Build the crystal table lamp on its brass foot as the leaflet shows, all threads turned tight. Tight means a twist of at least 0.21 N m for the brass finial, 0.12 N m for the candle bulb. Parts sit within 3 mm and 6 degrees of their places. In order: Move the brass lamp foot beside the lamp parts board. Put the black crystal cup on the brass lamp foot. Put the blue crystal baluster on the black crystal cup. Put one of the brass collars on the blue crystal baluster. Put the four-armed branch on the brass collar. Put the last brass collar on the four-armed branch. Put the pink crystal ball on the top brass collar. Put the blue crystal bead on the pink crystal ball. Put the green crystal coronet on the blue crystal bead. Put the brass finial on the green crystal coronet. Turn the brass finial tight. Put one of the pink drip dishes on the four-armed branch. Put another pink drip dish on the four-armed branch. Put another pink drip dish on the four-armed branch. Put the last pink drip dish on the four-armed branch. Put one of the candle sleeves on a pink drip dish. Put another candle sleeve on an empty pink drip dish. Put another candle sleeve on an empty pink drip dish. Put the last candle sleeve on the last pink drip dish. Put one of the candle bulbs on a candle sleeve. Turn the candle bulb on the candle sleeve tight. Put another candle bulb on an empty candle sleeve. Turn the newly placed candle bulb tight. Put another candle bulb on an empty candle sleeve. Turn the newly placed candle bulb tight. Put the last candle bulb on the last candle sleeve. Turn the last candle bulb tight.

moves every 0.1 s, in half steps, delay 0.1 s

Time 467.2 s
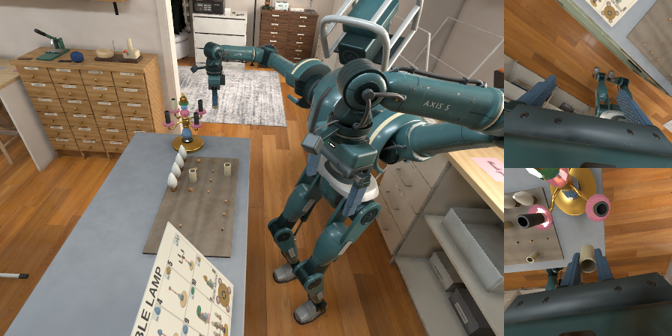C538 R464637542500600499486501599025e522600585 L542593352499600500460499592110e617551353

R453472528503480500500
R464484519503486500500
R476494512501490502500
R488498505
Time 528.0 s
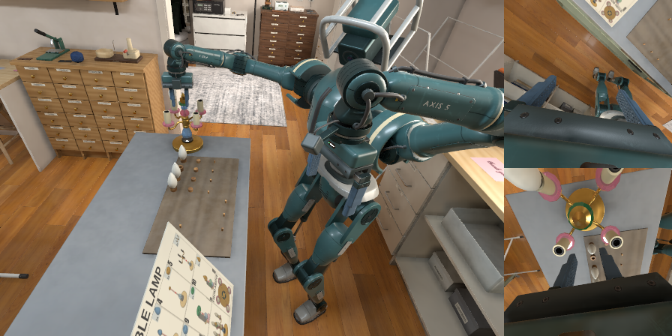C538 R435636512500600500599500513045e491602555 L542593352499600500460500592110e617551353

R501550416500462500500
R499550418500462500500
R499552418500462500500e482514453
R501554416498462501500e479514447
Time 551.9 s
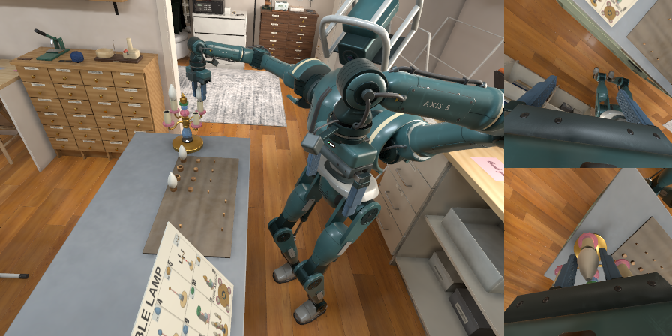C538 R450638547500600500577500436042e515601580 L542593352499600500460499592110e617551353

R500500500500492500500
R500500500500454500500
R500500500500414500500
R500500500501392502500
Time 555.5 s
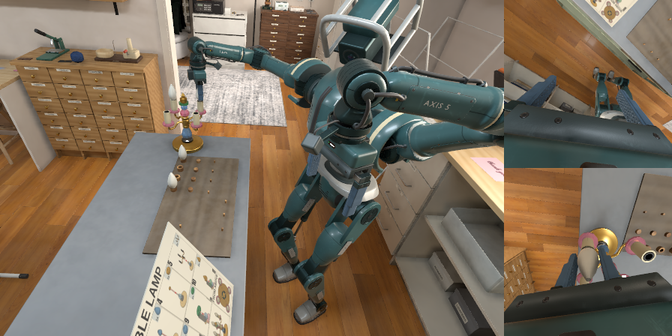C538 R450638547500600500530500405035e515601580 L542593352499600500460499592110e617551353

R500500500500500500496
hold
R500500500500508500496
R500500500500546500500
R500500500500588500500
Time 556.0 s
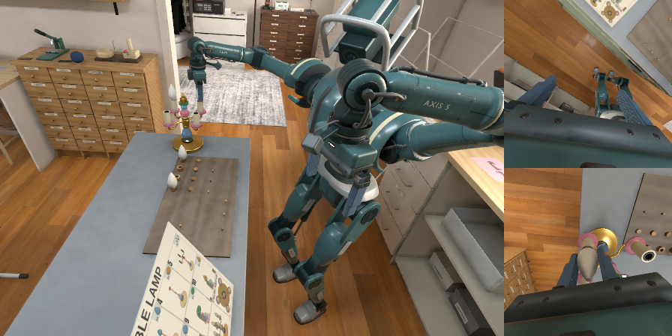C538 R450638547500600500518500402034e515601580 L542593352499600500460499592110e617551353

R500500500500610500500e500494500 Le500502500
R500500500500614500500
R500500500499614498500
R500500500499616498500
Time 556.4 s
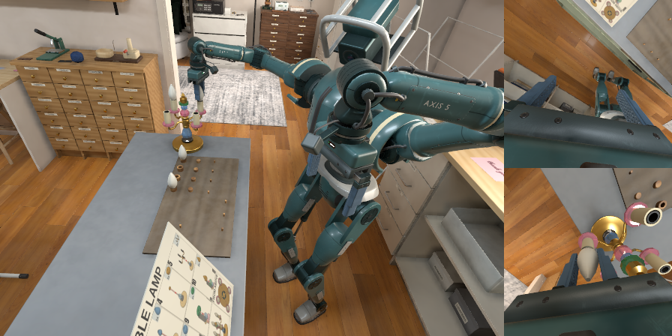C538 R450638547500600500449500414034e515601581 L542593352499600500460499592110e617551353

R500500500500614500500
R500500500500614500500
R500500500500614500500
R500500500500614500500
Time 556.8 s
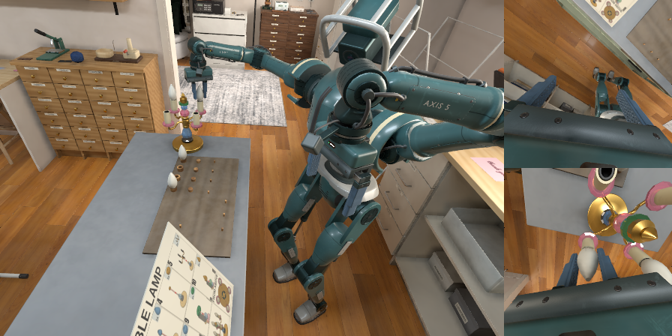C538 R450638547500600500402500479034e515601581 L542593352499600500460499592110e617551353

R500500500500614500500
R500500500499616498500
R500500500499614498500
R500500500499616498500
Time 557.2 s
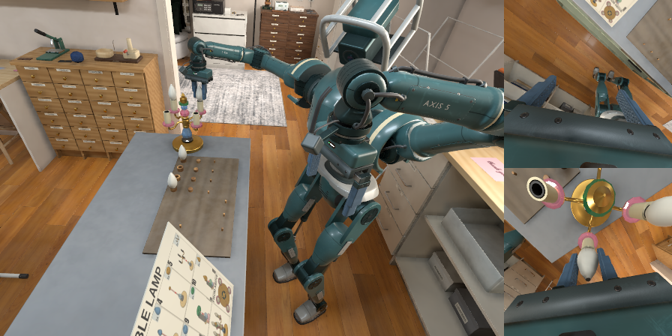C538 R450638547500600500418500558034e515601581 L542593352499600500460499592110e617551353

R500500500499616498500e500494500 Le500502500
R499500498499616498500
R499500498500614500500
R500502500500614500500
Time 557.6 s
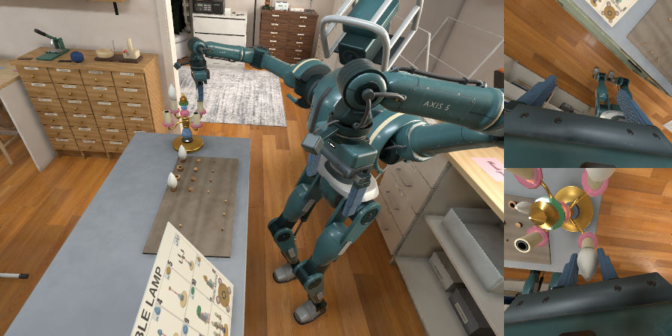C538 R450638547500600501488500599034e515601580 L542593352499600500460499592110e617552353

R500502500498614501500
R498500501498614501500
R498500501497614500500
R500500500497614500500
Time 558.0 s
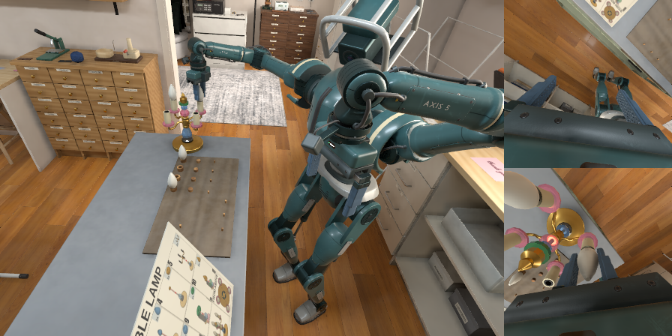C538 R450638547500600500564500576034e515601581 L542593352499600500460499592110e617551353

R500500500500616500500
R498500501500616500500
R498500501500614500500
R500500500500606500500
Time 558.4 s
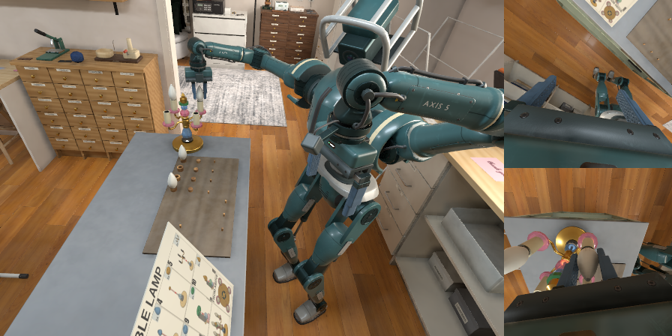C538 R450638547500600500600500504034e515601580 L542593352499600500460499592110e617551353

R500500500500570500500
R500500500500530500500
hold
hold
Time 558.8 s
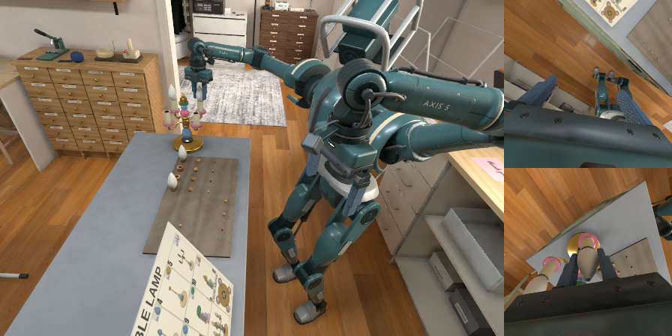C538 R450638547500600500593500464034e515601581 L542593352499600500460499592110e617551353

R500500500500500500510
hold
hold
hold
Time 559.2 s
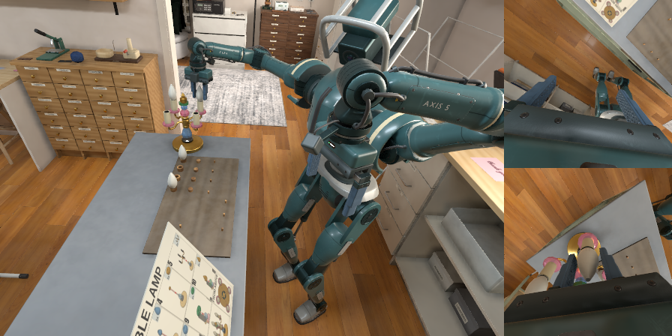C538 R450638547500600500593500464044e515601581 L542593352499600500460499592110e617551353

hold
R500492500
R500482500
R499464498e493488495 Le500500500
R499452493
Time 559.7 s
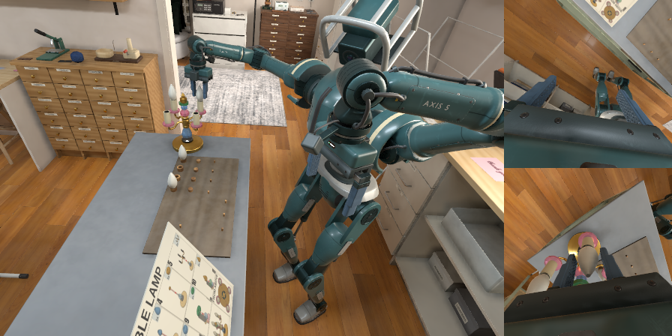C538 R450635547500600500593500464044e514600580 L542593352499600500460499592110e617551353

R495450473500492500500
R492460447500480500500
R486476421500470500500
R486494405500466500503
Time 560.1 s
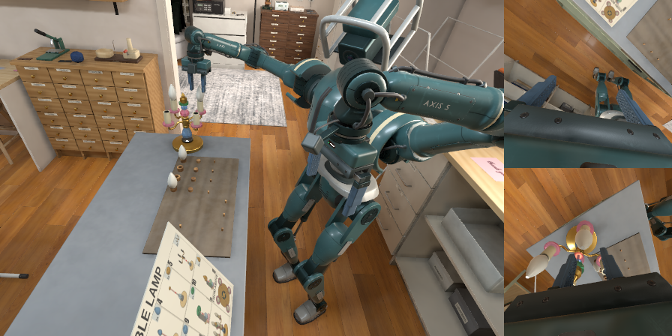C538 R448626537500600500597500476044e507598575 L542593352499600500460500592110e617551353

R484514399500464500500
R484530399500464500500
R485540401500462500500
R485546403500464500500
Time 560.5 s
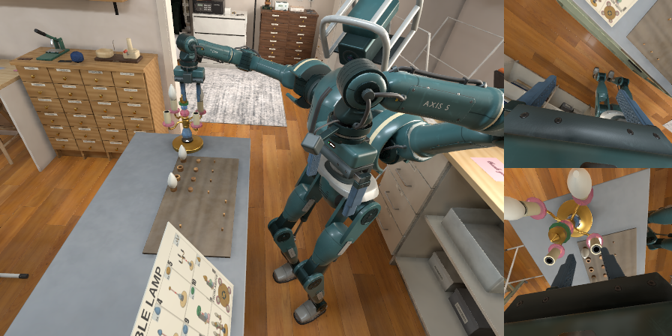C538 R445631516500600500600500503047e497600564 L542593352499600500460500592110e617551353

R483548405500466500500
R484550402500466500500
R485548403498468501500e465508438
R485548406498468501500
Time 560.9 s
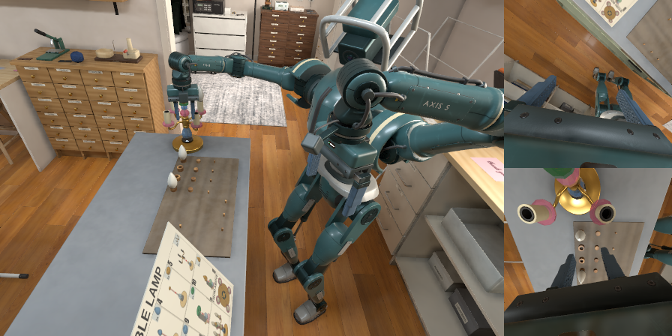C538 R442642495500600500596500527047e489602551 L542593352499600500460500592110e616552353

R485548406498466501500
R485550403500464500500
R485550403500464500500
R483548405498466501500
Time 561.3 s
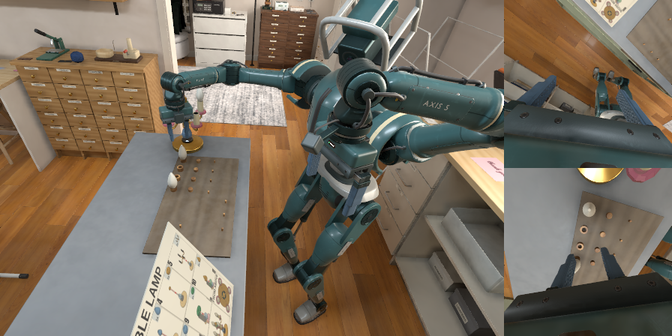C538 R438652475501600500586499551047e483606534 L542593352499600500460500592110e616552353

R484546409498468501500
R487544415500470500500
R489538431501474502500
R492530447500482503500
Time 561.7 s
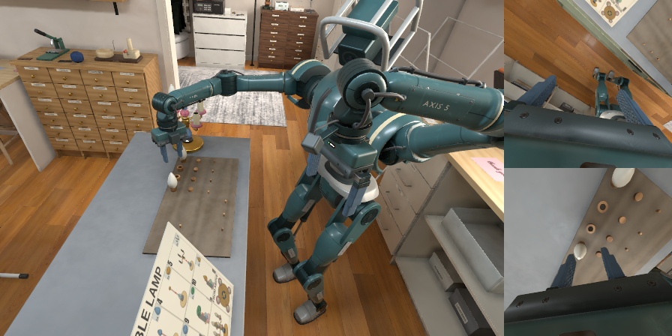C538 R436661458501600501573499568047e481609517 L542593352499600500460500592110e616552353

R495518465498488501500
R495512478
R497506490498498501500
hold
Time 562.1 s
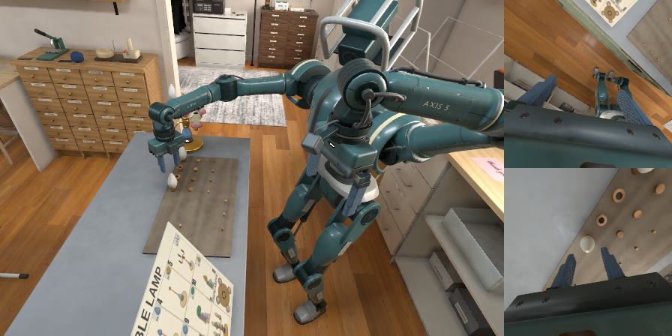C538 R435664452500600500569500572047e482610511 L542593352499600500460500592110e616552353

R501500502500500500500
R500500500
hold
hold
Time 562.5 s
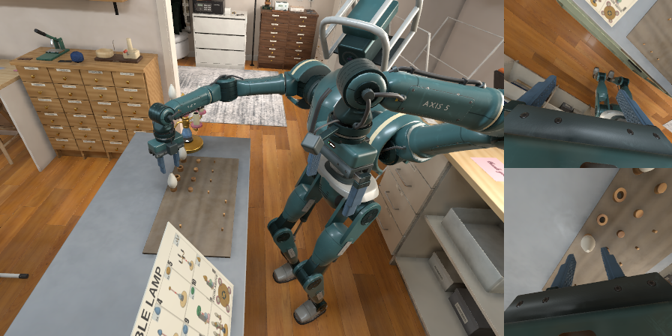C538 R435664452500600500569500572047e482610511 L542593352499600500460499592110e616552353

R500506500
R500514500
R500530500
R498544501
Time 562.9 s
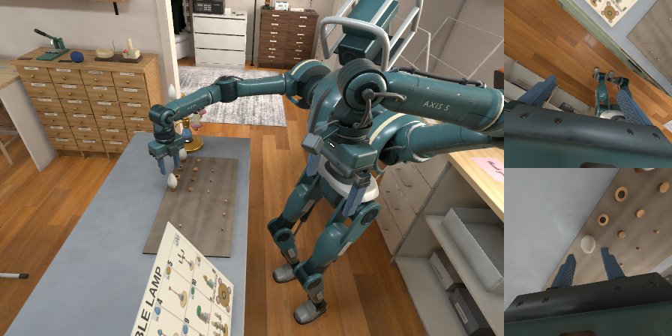C538 R435667452500600500569500572047e482611510 L542593352499600500460499592110e616552353

R498554501
R500558500
R500550500
R500540500
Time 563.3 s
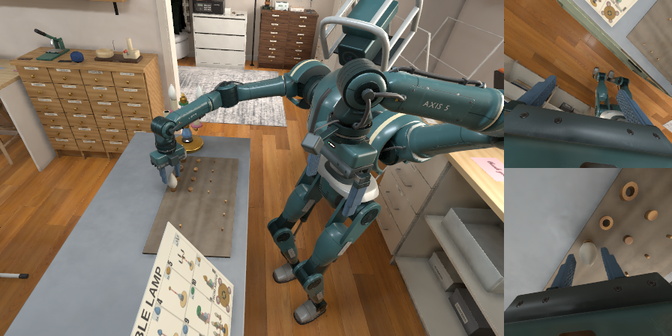C538 R435679452500600500569500572047e483616509 L542593352499600500460499592110e616552353

R500526500
R502518499
R500508500
hold
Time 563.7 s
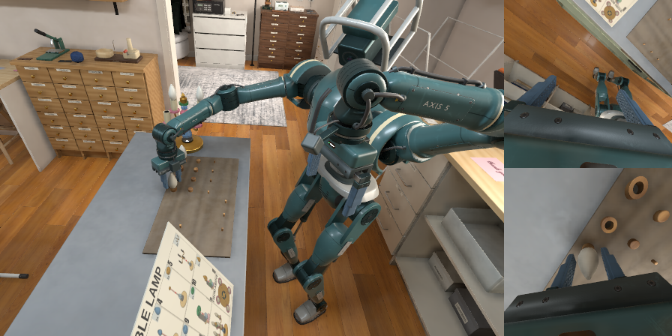C538 R435683452500600500569500573047e483618509 L542593352499600500460499592110e616552353

hold
R500500500500500500460
R500500500500500500460
R500500500500500500460
R500500500500500500463
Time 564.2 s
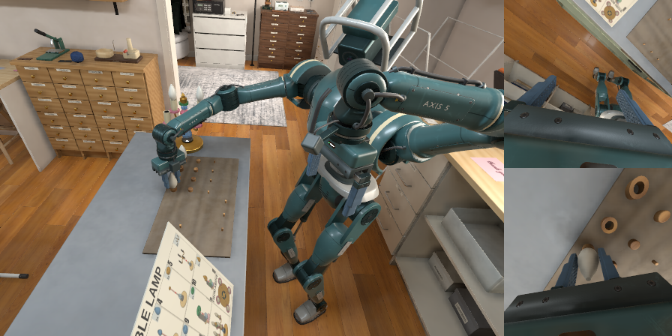C538 R435683452500600500569500573033e483618509 L542593352499600500460499592110e616552353

hold
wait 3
R500492500
R500482500
R500464500
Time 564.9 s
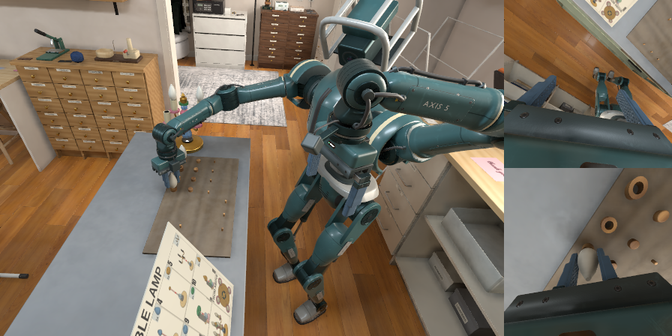C538 R435681452500600500569500572033e483618509 L542593352499600500460499592110e616552353

R500450503
R498432510500494500500
R495422522500488500500
R490426545500480500500
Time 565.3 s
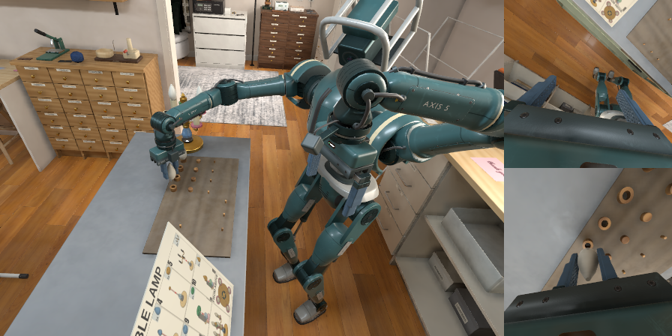C538 R434668455500600500566500575033e482612513 L542593352499600500460499592110e616552353

R487438563500472500500
R484442575500468500500
R483442579500466500500
R483442579502464499500
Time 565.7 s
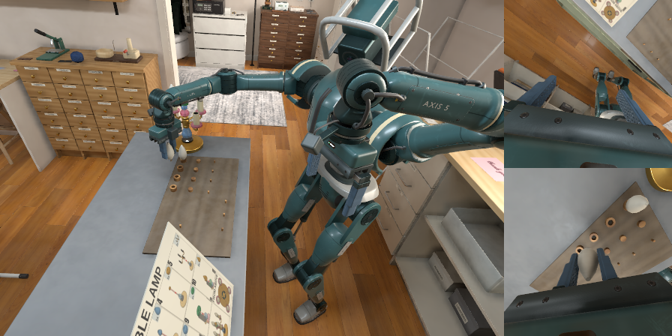C538 R431655469499600500548501588033e482606525 L542593352499600500460499592110e616552353

R483446577502464499500
R481446578500462500500
R483446579500462500500
R483450577500462500500
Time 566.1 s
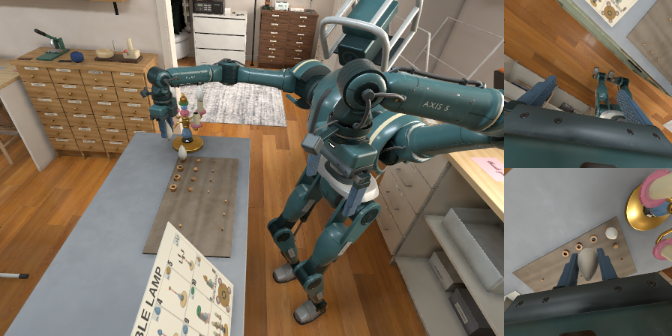C538 R427643486500600500522500598033e483601535 L542593352499600500460499592110e616552353

R483452574500464500500
R483452579500464500500
R481456583501464502500
R481462581501464502500
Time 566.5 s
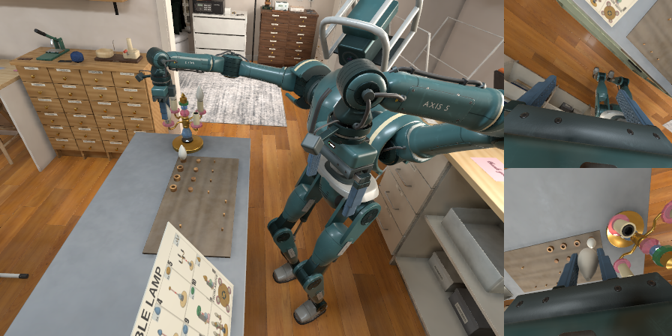C538 R423633502500600500496500600033e485596541 L542593352499600500460499592110e616552353

R484472568502466499500
R488484557500472500500
R489492546500478500500
R491496533500486500500
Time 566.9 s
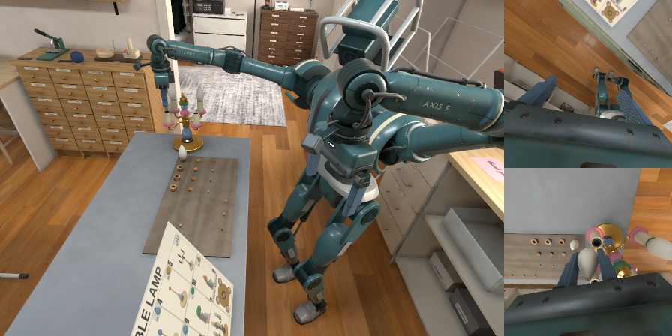C538 R421629515500600500475500597033e487594545 L542593352499600500460499592110e616552353

R495500519501492502500
R499502508501496502500
R500502503
hold
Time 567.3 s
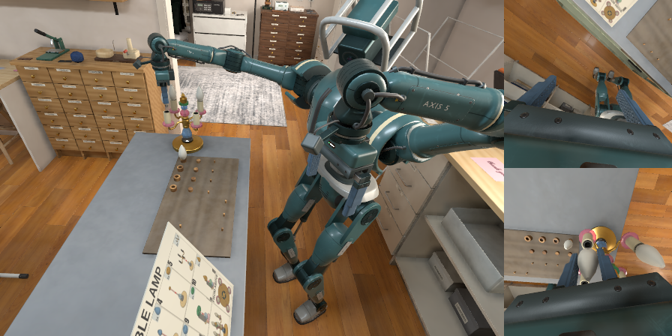C538 R420629518500600500471500596033e487594546 L542593352499600500460499592110e616552353

hold
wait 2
R499506498
R499512498
R496518498
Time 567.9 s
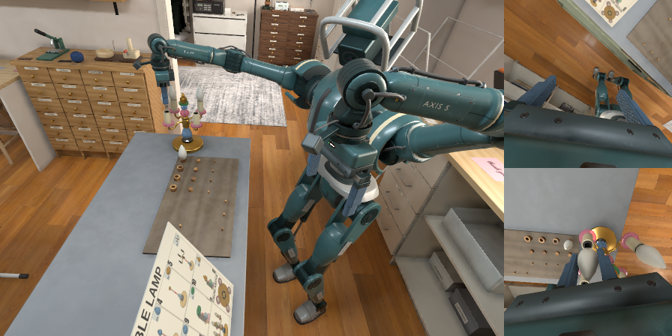C538 R420631518500600500471500596033e487595545 L542593352499600500460499592110e616552353

R496520498
R499520498
R500516500
R500514500
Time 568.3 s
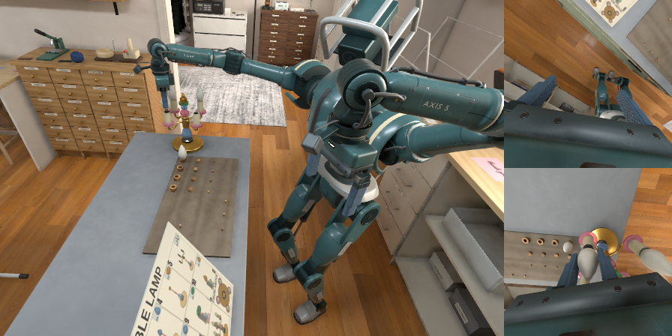C538 R419635517500600500471500596033e487596546 L542593352499600500460499592110e616552353

R500510500
R500506500
hold
hold
R500502500500542500500
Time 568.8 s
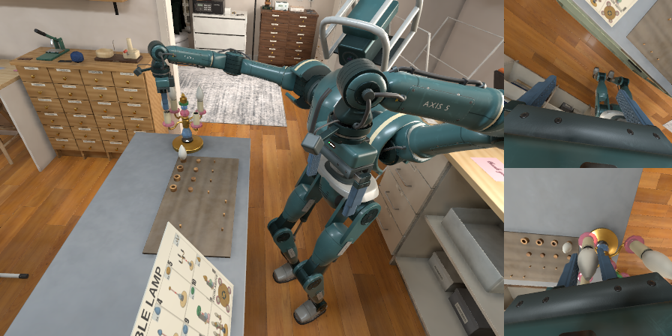C538 R419636518500600500471500596033e487597546 L542593352499600500460499592110e616552353

R500502500500584500500
R500502500499602498500
R500502500499602498500
R500502500500602500500
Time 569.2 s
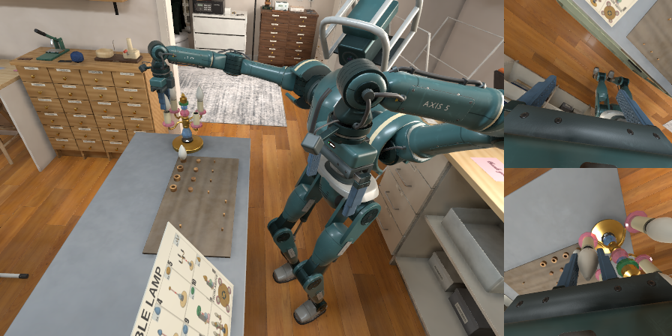C538 R419636518500600500536500593033e487597546 L542593352499600500460499592110e616552353

R500502500499604498500
R500502500499604498500
R500502500500604500500
R500502500500604500500
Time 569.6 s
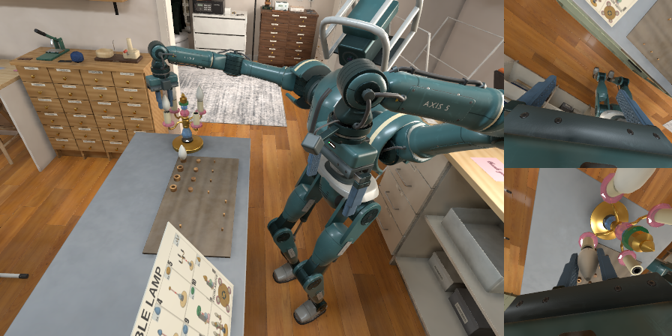C538 R420636518500600500590500543033e487598546 L542593352499600500460499592110e616552353

R500502500499602498500
R499502498499602498500e500494500
R499502498499604498500
R499502498499604498500
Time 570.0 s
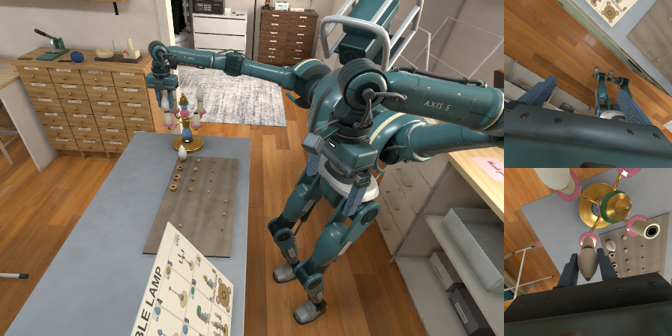C538 R420636518500600500595500470033e487597546 L542593352499600500460500592110e617551353

R499502498499596498500
R499502498499560498500
R499502498499524498500
hold
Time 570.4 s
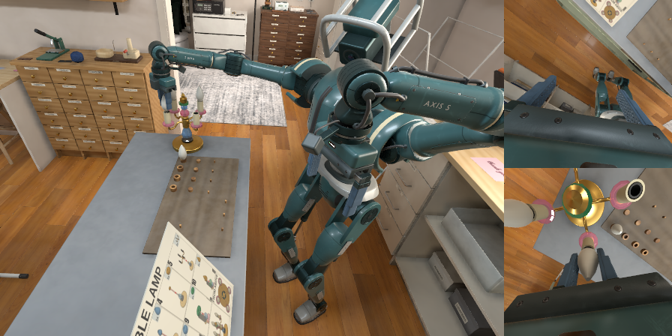C538 R420636518500600500572501431033e487598546 L542593352499600500460499592110e617551353

hold
R499502498499498498510
R499502498499498498509
hold
